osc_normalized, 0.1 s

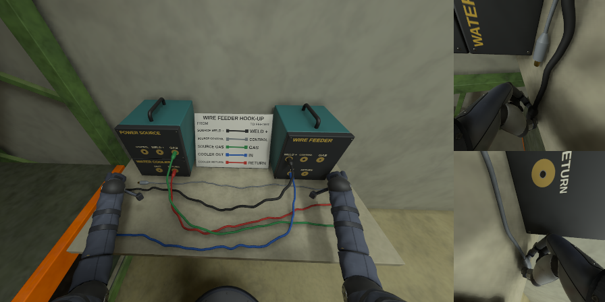R 560 -545 15, -3 -70 -71, 100 -5 0, 5, tips 15 32 124, 18 60 126, 7 44 68, -10 40 61, -21 39 55. L 550 546 16, -4 71 -71, -100 -5 0, 9, tips 15 -29 124, 16 -61 124, 6 -44 71, -10 -40 63, -21 -39 57. Base. Head 0 42. Camera 134 0 636, 74 0 -67, 0 -100 0

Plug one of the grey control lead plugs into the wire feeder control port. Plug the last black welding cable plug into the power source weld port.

[-0.012, 0.003, 0.012, 0.007, 0.007, 0.014, 1.00, 0.000, 0.000, 0.000, 0.000, 0.000, 0.000, 0.000, 0.000, -0.009, 0.000, 0.003, -0.010, 0.000, 0.000, 0.000, 0.001, -0.006, 0.018, 0.000, 0.007, -0.021, 1.00, 0.000, 0.000, 0.000, 0.000, 0.000, 0.000, 0.000, 0.000, -0.006, 0.000, 0.000, 0.000, 0.000, 0.000, 0.000, 0.000, 0.000, 0.000, 0.000, 0.000]
